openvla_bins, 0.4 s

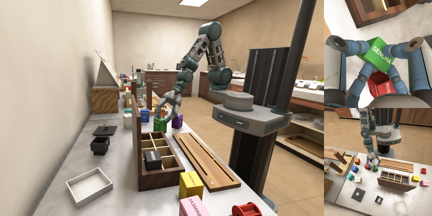R 1 54 815, -48 86 -17, -66 -23 71, 50, tips 0 -34 157, 25 0 153, 0 36 157, -26 0 154. Camera 376, 2 -96 -28

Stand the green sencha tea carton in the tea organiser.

121 90 78 128 133 130 57 128 128 128 128 128 128 128 128 128 128 128 128
